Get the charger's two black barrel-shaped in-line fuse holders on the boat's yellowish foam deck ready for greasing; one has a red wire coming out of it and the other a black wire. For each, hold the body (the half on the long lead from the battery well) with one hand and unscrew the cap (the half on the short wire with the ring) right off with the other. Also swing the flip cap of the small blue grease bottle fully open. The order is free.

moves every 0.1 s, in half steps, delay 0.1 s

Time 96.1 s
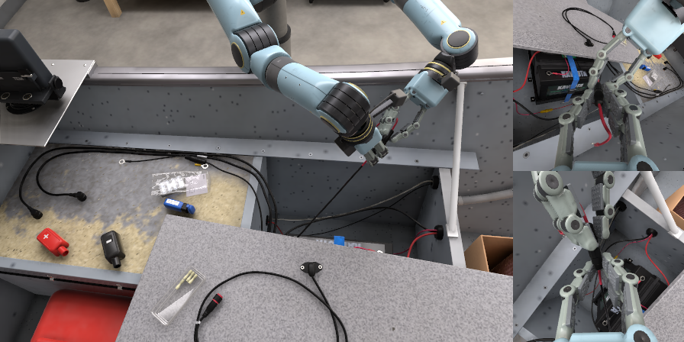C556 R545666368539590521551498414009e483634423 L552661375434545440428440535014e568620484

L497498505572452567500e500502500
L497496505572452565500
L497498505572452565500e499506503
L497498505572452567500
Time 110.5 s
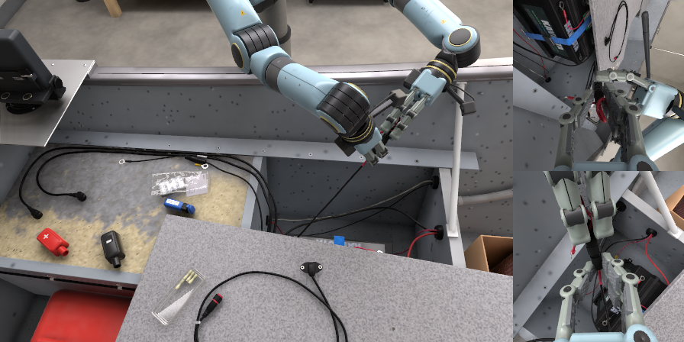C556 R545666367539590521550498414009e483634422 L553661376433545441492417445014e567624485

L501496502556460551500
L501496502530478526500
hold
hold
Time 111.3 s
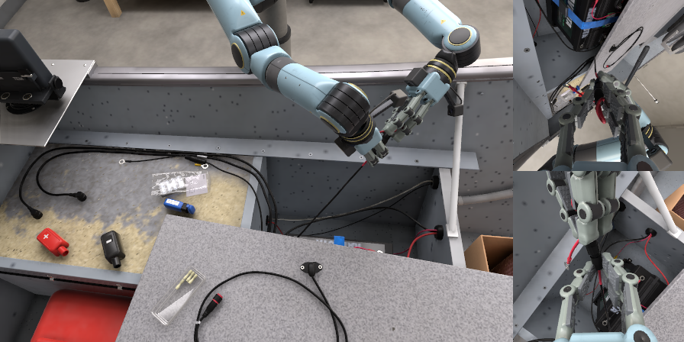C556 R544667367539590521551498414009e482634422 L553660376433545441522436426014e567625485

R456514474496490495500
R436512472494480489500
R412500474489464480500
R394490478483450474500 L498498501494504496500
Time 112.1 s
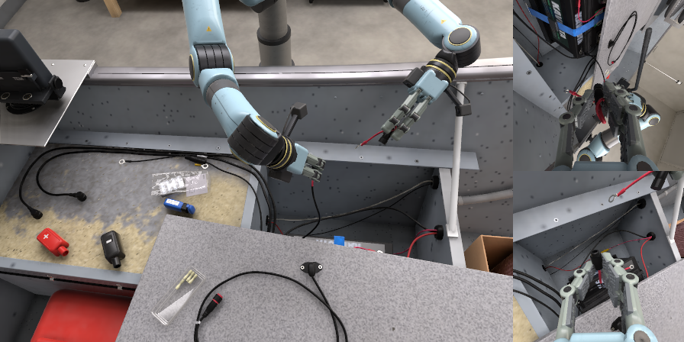C556 R505666358550583524583462459009e451640417 L553661376433546442484414451014e567624485

R373490503457442484500 L501498502430548439500
R374492513456440487500 L499498503432548438500
R380496524454436494500 L500498500432548438500
R387500533454432500500 L498498501432548438500
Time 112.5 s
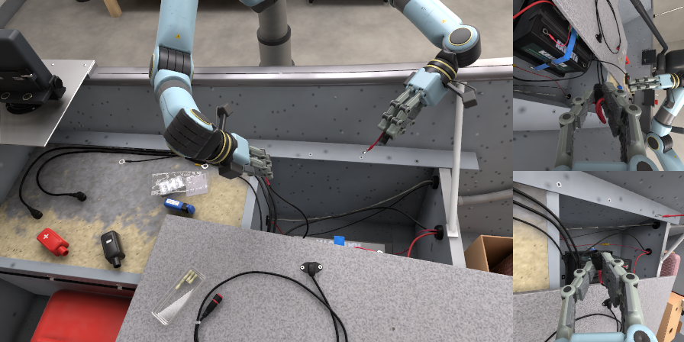C556 R478665361548586517586450513009e424642422 L553661376433546442438422511014e567624485

R400508541458428507500 L501498502430548439500
R412514547463426510500 L501500502430548439500
R424522550466424513500 L502498499430546439500
R428530551471424516500 L500498500435544441500
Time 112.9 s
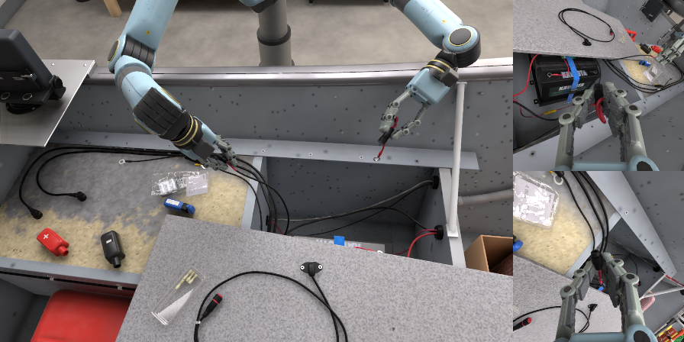C556 R459668371533594512565468569009e401636430 L553660376433545441427476564014e567624485

R433538547476422518500 L501500502460528462500
R436542544478422518500
R440546536485428518500 L500498500497500499500
R444548529489434518500
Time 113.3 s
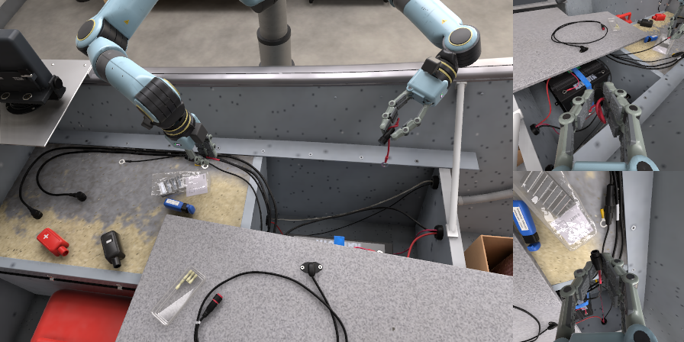C556 R446678380513599510520488597009e388627436 L553660376433545441434500575014e567625485

R450550520490442516500 L500500500500500500500
R459552515494454513500
R474552511497472509500
R487550506497486505500
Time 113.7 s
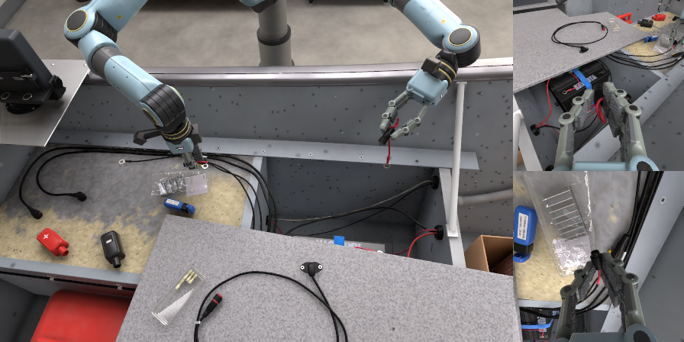C556 R437689384500600507487493599009e385627440 L553661376433545441434500575014e567624485

R496538501
R501526502
R501512502
hold
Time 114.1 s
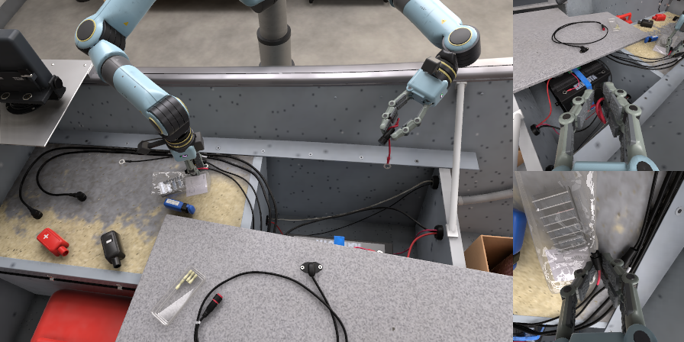C556 R437695384500600507485493599009e386632441 L553661376433545441434500575014e567624485

hold
hold
R499502503
R500500500
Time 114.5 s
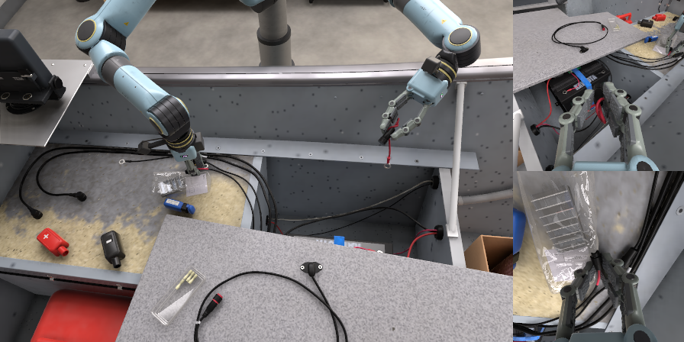C556 R437695384500600506485494599009e386632441 L553661376433545441434500575014e567624485

hold
hold
hold
hold
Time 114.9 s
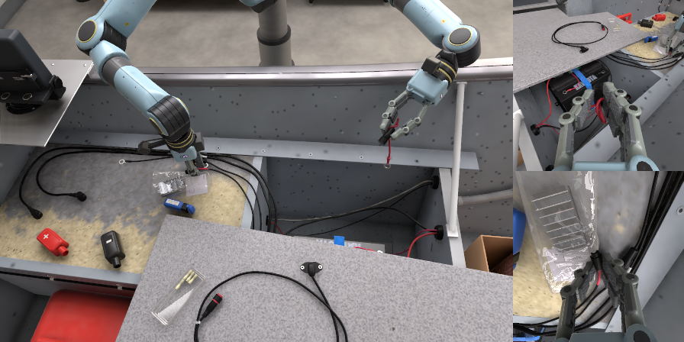C556 R437695384500600507485493599009e387633441 L553661376433545441434500575014e567624485

hold
hold
hold
R500500500500500500510
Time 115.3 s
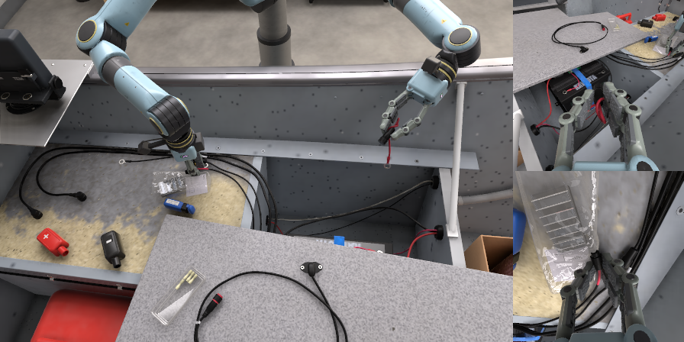C556 R437695384500600507485493599009e387633441 L553661376433545441434500575014e567624485

hold
hold
hold
hold
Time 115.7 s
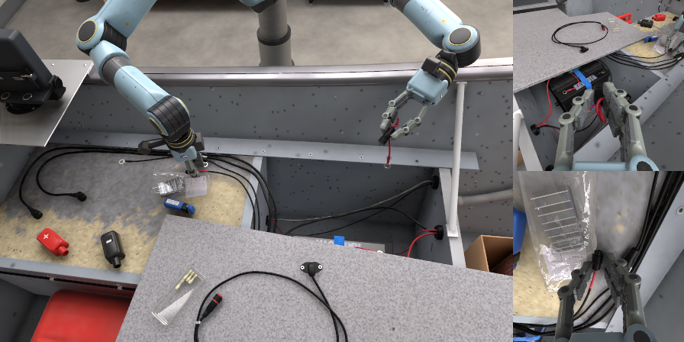C556 R437695383500600506485494599019e387633441 L553661376433545441434500575014e567624485

hold
hold
hold
hold
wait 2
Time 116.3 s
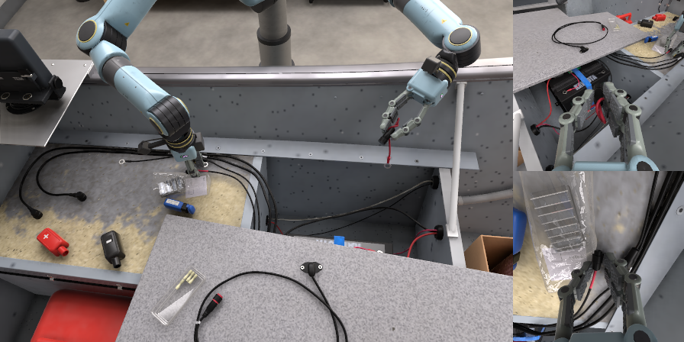C556 R437695383500600507485494599019e387633441 L553661376433545441434500575014e567624485

hold
hold
hold
hold
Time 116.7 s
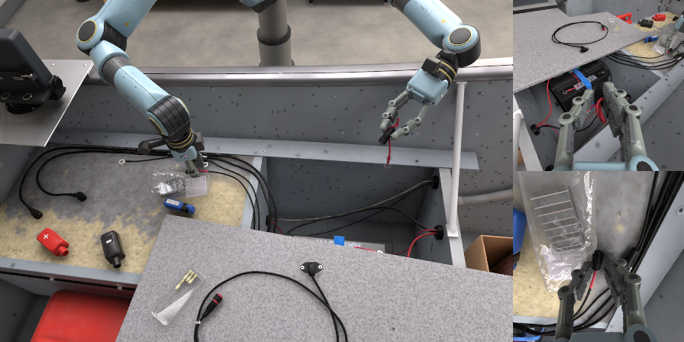C556 R437695383500600507485494599019e387633441 L553661376433545441434500575014e567624485

hold
hold
hold
R499480496500500500507
R501460491501506497500
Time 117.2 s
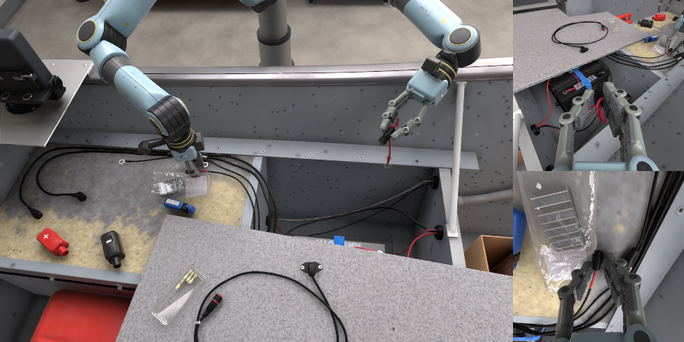C556 R437695383500600507485493599019e386632441 L553661376433545441434500575014e567624485

R513446483503522495500
R526446477506542492500
R541452470509560489500
R550458467513572487500
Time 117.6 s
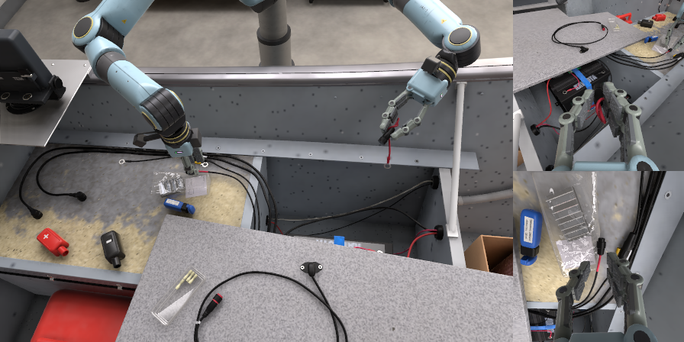C556 R440684379506599509507491599026e390631437 L553660376433545441434500575014e567624485

R558462464515578487500
R564462463518580486500
R572460462523578486500
R579460460525576486500
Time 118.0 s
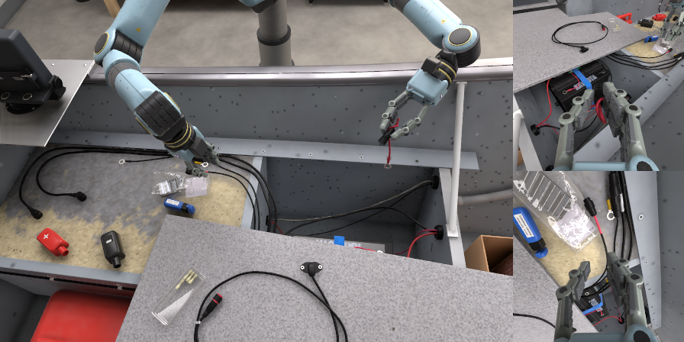C556 R453675371523596513558476578026e404639430 L553661376433545441434500575014e567624485

R590464460529574486500
R599468462532572490500
R610472464535570493500
R619476470538568494500
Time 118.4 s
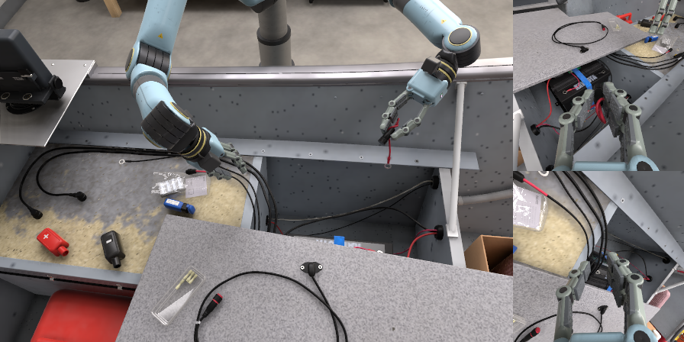C556 R472668362540590518585456529026e426642421 L553661376433545441434500575014e567624485

R624484479537564498500
R624492487537560505500
R625498495535556510500
R625504504534554514500
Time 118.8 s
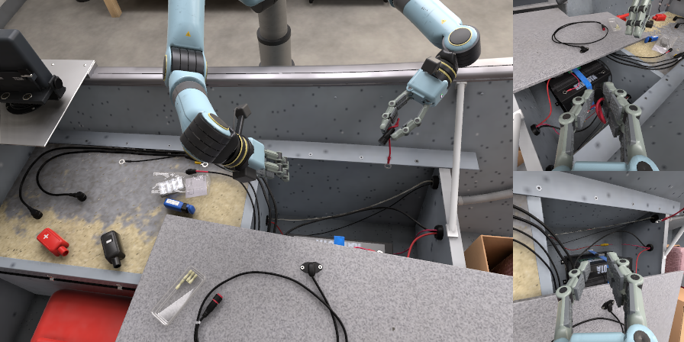C556 R498665357549584522586456475026e449639417 L553661376433545441434500575014e567624485

R624510514531552519500
R621512522528552522500
R610512527524550524500
R600512531520546523500
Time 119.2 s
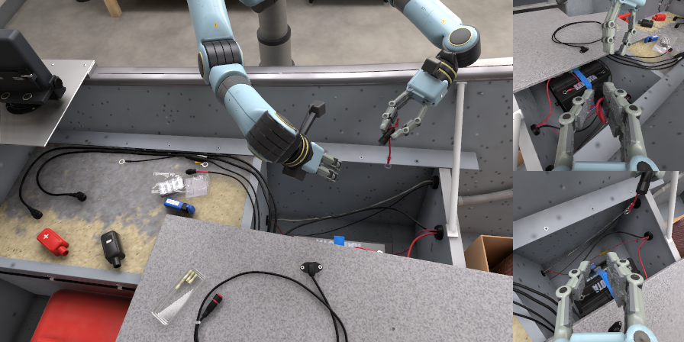C556 R525667360546585524573479435026e470635418 L553661376433545441434500575014e567624485

R586506533514538518500
R572496535511528513500
R555488535507516508500
R542484533503508503500
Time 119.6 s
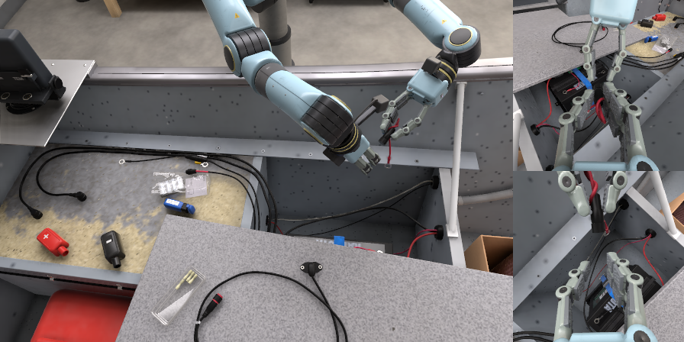C556 R543667367541588523556495417026e482634422 L553661376433545441434500575014e567624485

R531482526
R521486519
R510492511500500500500
hold
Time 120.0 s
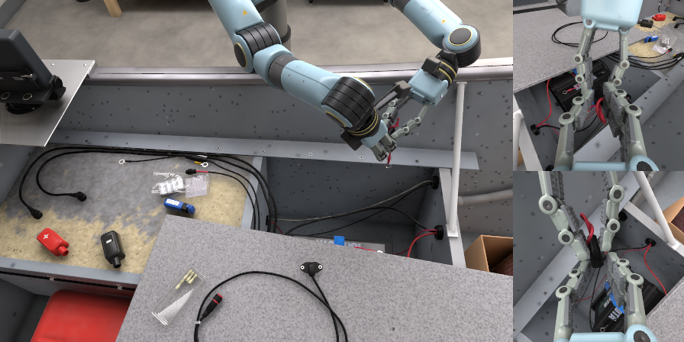C556 R549664371541588522554496416026e485635424 L553661376433545441434500575014e567624485

hold
hold
R500498500
hold
R497500499
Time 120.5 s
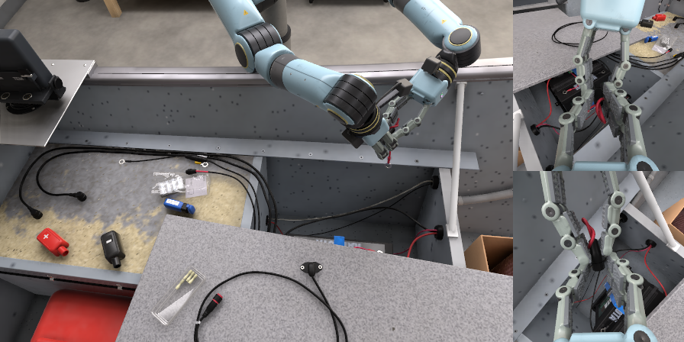C556 R549664371541588523554497416026e485634424 L553661376433545441434500575014e567624485

R495502497
R497502497
hold
R500498500
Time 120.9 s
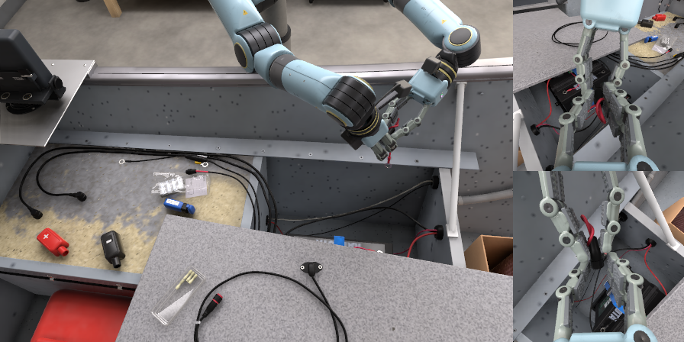C556 R548665371541588523554497416026e484634424 L553661376433545441434500575014e567624485

hold
R498498501500500500474
hold
hold
R501498502
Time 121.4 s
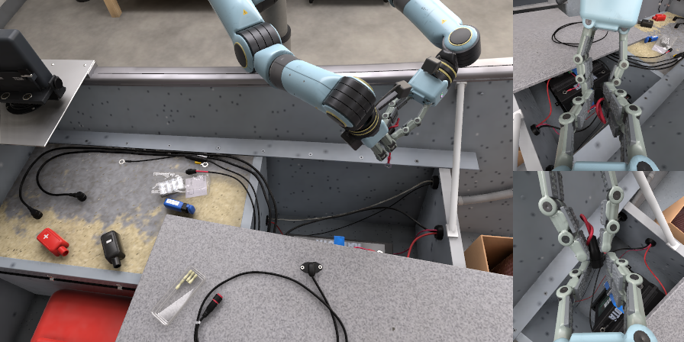C556 R548664371541588523554497416014e484634424 L553661376433545441434500575014e567624485

hold
hold
hold
hold
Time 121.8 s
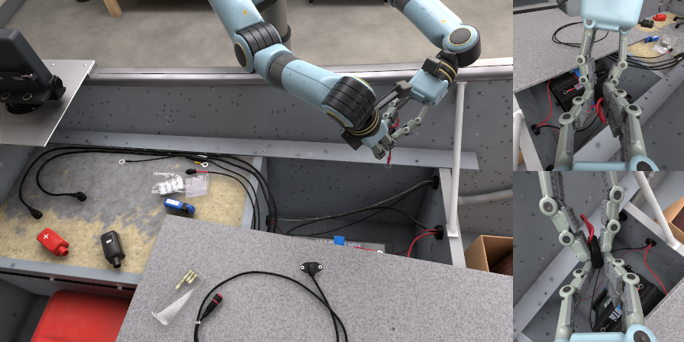C556 R548664371541588523554497416011e484634424 L553661376433545441434500575014e567624485

hold
hold
hold
hold
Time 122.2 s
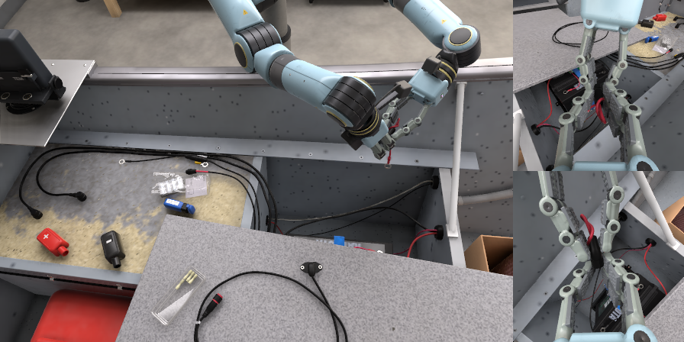C556 R548664371541588523554497416011e484634424 L553661376433545441434500575014e567624485

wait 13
L499500503500500500540
L499500503500500500540
L499500503500502500540
L498498501500502500535
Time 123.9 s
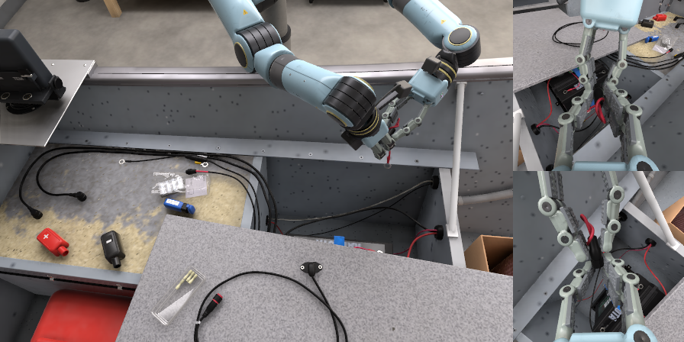C556 R548664371541588523554497416011e484634424 L553661376433545441434500575027e567624485

L500498500500500500500
hold
R495502497 L499498503
R486510488
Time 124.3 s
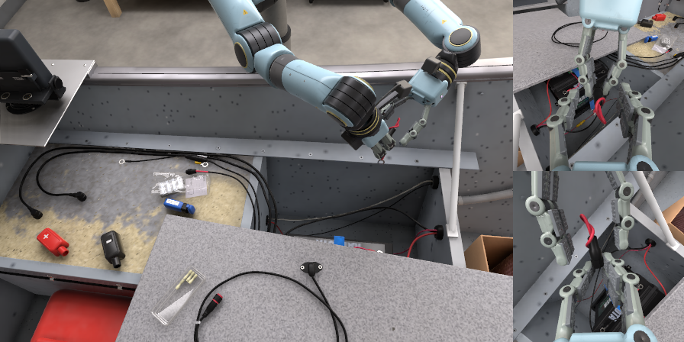C556 R548664371541588523554497416011e484634423 L553661376433545441434500575056e567624485

R471516476
R453522465497494497500
R432522459493486492500
R410514462487472485500
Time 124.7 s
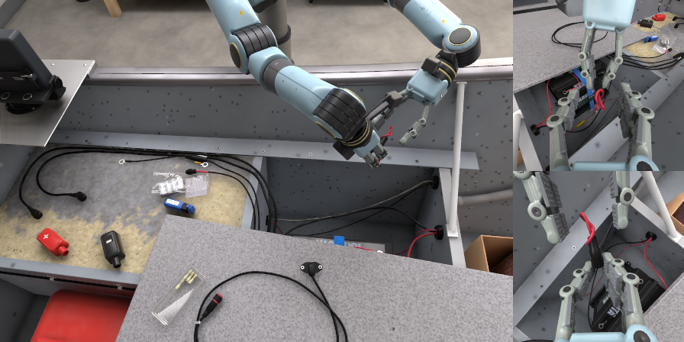C556 R541668365541588523557495418011e478634420 L553661376433545441434500575056e567625485

R390504466480456477500
R380500474477446474500
R374498482472444473500
R372496489469442474500
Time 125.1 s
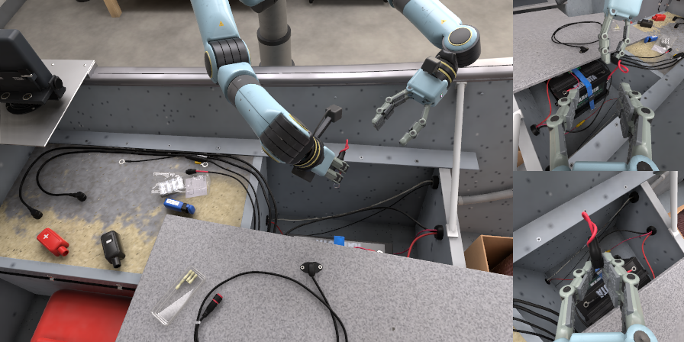C556 R517670358548585524577472443011e458639417 L553661376433545441434500575056e567625485

R371496498467438477500
R372498506464436480500
R372500514463434485500 L500500500
R373500522461430490500 L494504496
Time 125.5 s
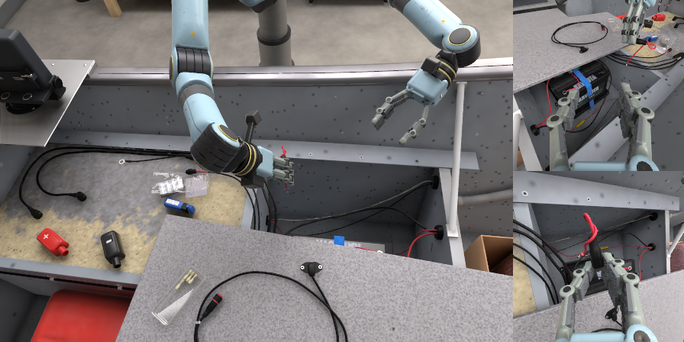C556 R489669358550583524586450493011e435642419 L553661376433545441434500575056e567624485

R375502528462428493500 L492506494
R377506536464426499500
R383510542466424507500
R390514544470422512500 L500498500
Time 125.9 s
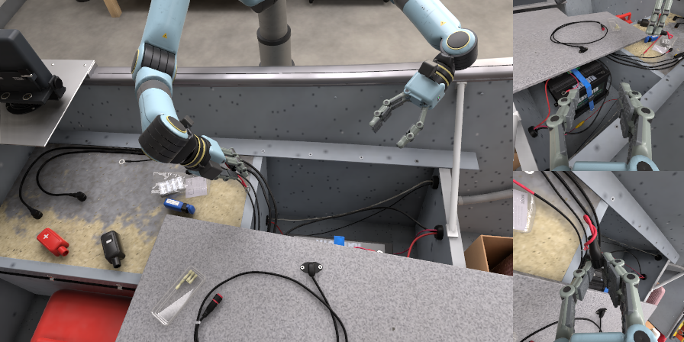C556 R463671365539589523573455551011e412640426 L552662375433545441434500575056e568620484

R394518543475422519500
R398522542477422526500
R403524538480426530500
R412528535487434532500
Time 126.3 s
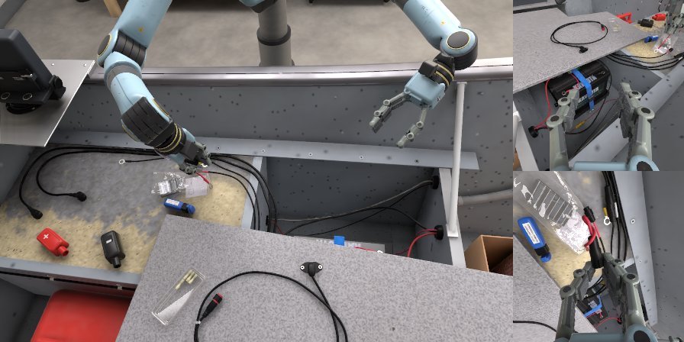C556 R441675375511597520535478591011e395633433 L552662375433545441434500575056e568620484

R423536534493446530500
R440548536499468521500
R458554533504486513500
R476552523504496507500
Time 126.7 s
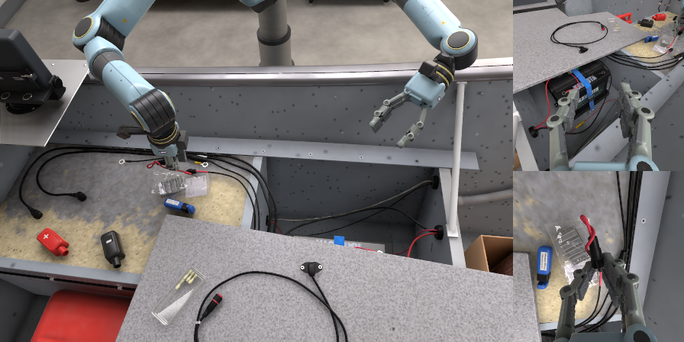C556 R426684382486598516507485599011e387628438 L552662375433545441434500575056e568619484

R487546513503500503500
R496536506
R499526503
R501512502
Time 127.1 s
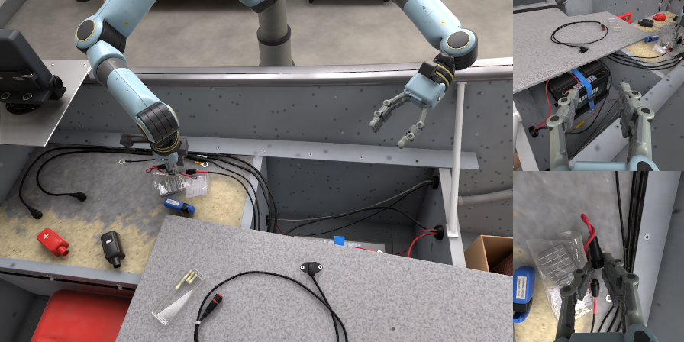C556 R423693384484597518507483598011e388633440 L552662375433545441434500575056e568619484

hold
hold
hold
hold
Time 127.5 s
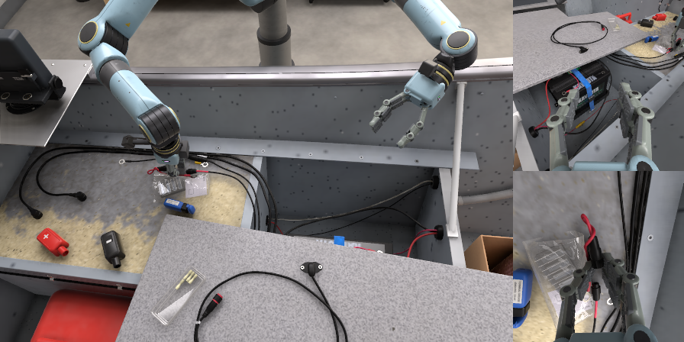C556 R423694384484597517507483598011e388633440 L552662375433545441434500575056e568619483

hold
hold
R500500500
hold
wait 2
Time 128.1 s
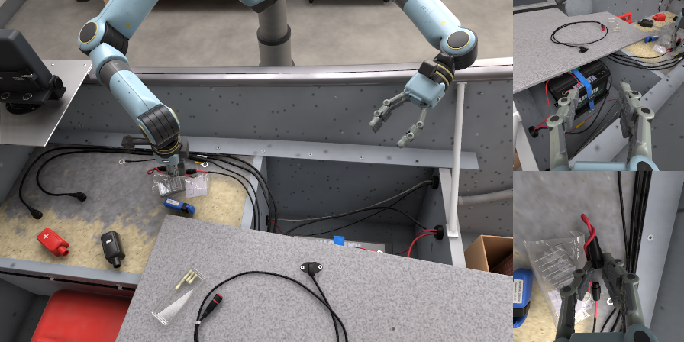C556 R423694384484597518507483598011e388633440 L552662375433545441434500575056e568619484

hold
hold
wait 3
R500500500500500500510
hold
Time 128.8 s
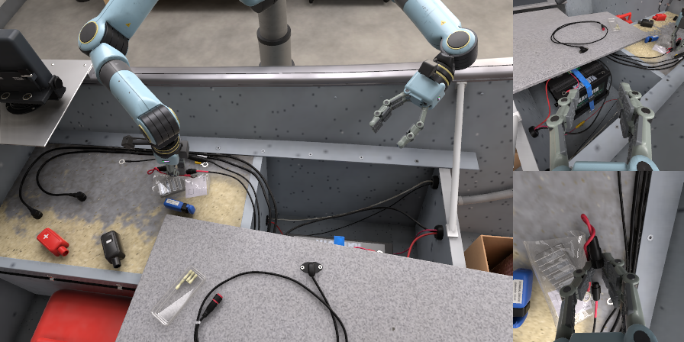C556 R423694384484597518507483598011e388633440 L552662375433545441434500575056e568619484

hold
hold
hold
hold
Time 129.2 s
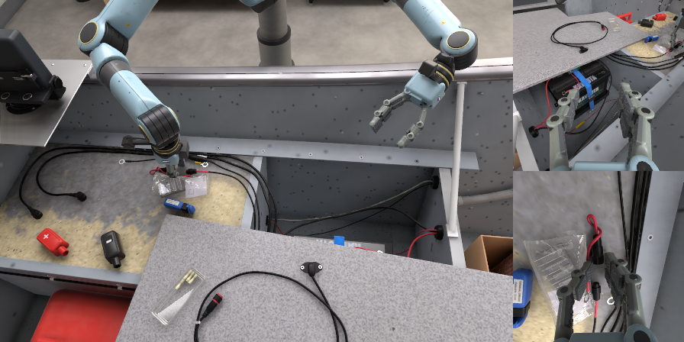C556 R423694384484597518507483598020e388633440 L552662375433545441434500575056e568619484

hold
R501486502
R503470503
R514460506497506497500
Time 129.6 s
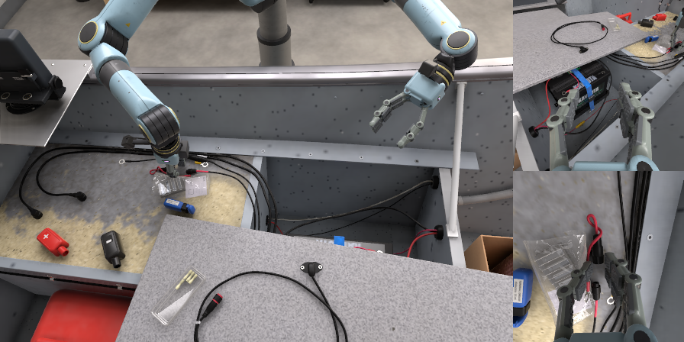C556 R424692384484597518507483598021e387631440 L552662375433545441434500575056e568619484

R528458510496514493500
R545470515495520491500
R555486520494524487500
R557494519494524487500
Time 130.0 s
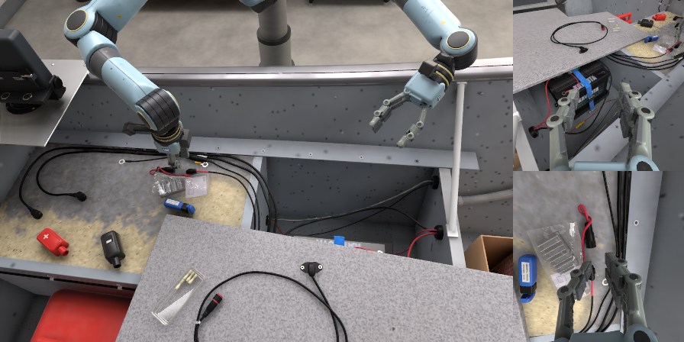C556 R431685387491598515517486598021e384623439 L552662375433545441434500575056e568620484

R552496517494524487500
R545496515494520489500
R535496512495516491500
R521498506
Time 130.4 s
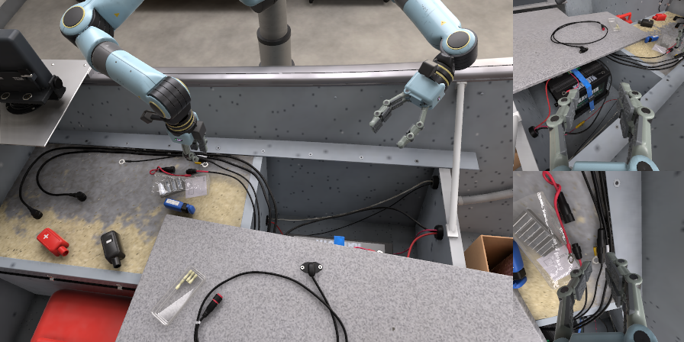C556 R441685390501599511531489594021e383622439 L552662375433545441434500575056e568619484

hold
R503500501
hold
R500502500499502498500
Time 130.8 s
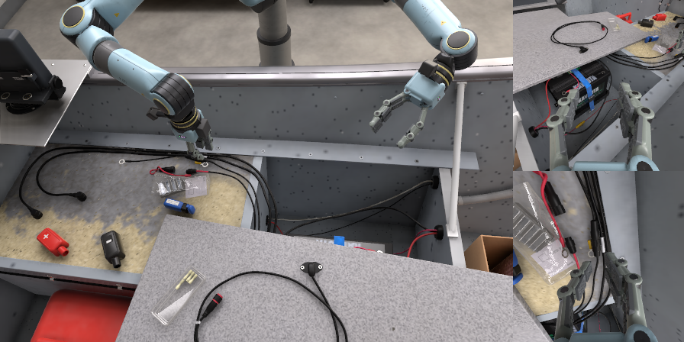C556 R443685391502599510533489594021e384622439 L552662375433545441434500575056e568619484

R502518499
R504536499
R504542501500502500500
R503538501
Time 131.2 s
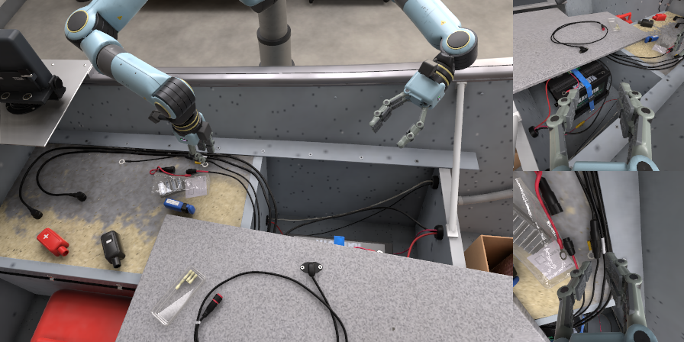C556 R444690390503599510534489593021e386630441 L552662375433545441434500575056e568620484

R501528502
R500520500
R500510500
hold
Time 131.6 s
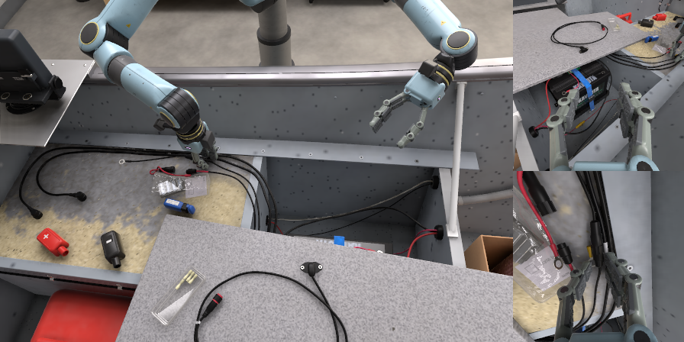C556 R444695390504599510534489593021e387635442 L552661375433545441434500575056e568619484

hold
hold
hold
R500506500498500501479
hold
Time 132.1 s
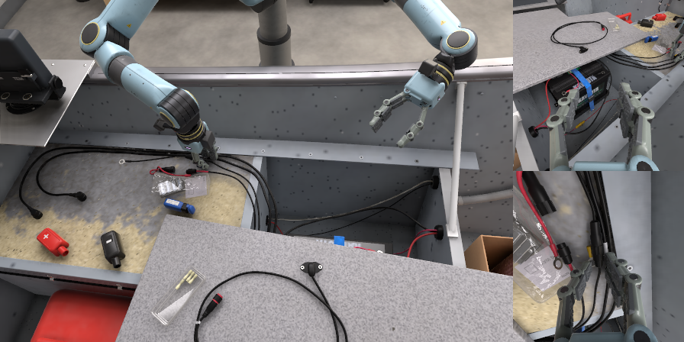C556 R444695391504599510534489593020e387635442 L552662375433545441434500575056e568619484

hold
hold
hold
hold
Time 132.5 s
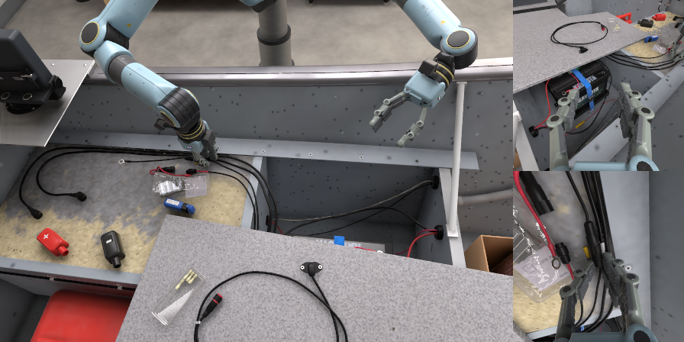C556 R444695391504599511534489593011e387635443 L552661376433545441434500575056e568619484

hold
hold
hold
R499490498
R500474500500502500500
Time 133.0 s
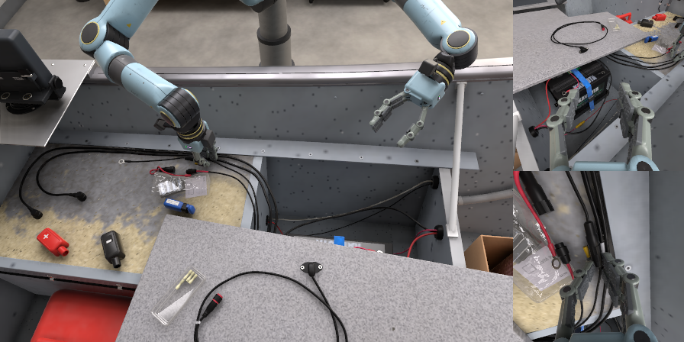C556 R444694391503599510534489593011e387634442 L552662375433545441434500575056e568620484

R503462503
R501460504
R501474502
hold
